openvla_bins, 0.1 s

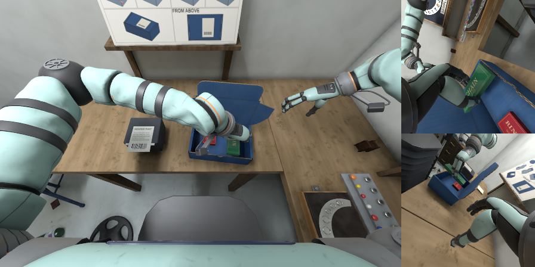R 325 -74 479, -8 48 87, -98 -20 2, 70, tips 13 -2 105, 18 80 105, 3 81 105. L 110 14 466, 4 17 98, -99 -11 6, 34, tips 12 -15 104, 17 -61 105, 3 -62 105. Base. Head 0 52. Camera 517, 0 -50 -87

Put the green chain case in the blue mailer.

128 128 128 128 128 128 219 128 128 128 128 128 128 128 128 128 128 127 133 128 128 128 62 128 128 128 128 128 128 128 128 128 128 128 128 128 128
